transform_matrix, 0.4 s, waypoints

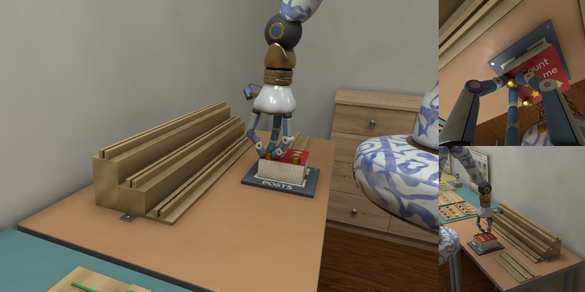R 406 41 76, 1 1 -100, -89 -45 -1, 17, tips 0 -16 146, 16 6 145, -12 10 145. Base. Camera 277 701 301, 34 -89 -31, -93 -37 5
matrix: 0.451 -0.893 0.008 0.406 -0.893 -0.451 0.006 0.041 -0.001 -0.010 -1.000 0.076; gripper: 0.017; thumb: 0.000 -0.016 0.146; index: 0.016 0.006 0.145; middle: -0.012 0.010 0.145
base: 0.000 0.000 0.000

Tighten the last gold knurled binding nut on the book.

matrix: 0.348 -0.938 0.007 0.405 -0.938 -0.348 0.012 0.040 -0.009 -0.011 -1.000 0.076; gripper: 0.019; thumb: 0.000 -0.018 0.146; index: 0.017 0.005 0.145; middle: -0.013 0.012 0.145
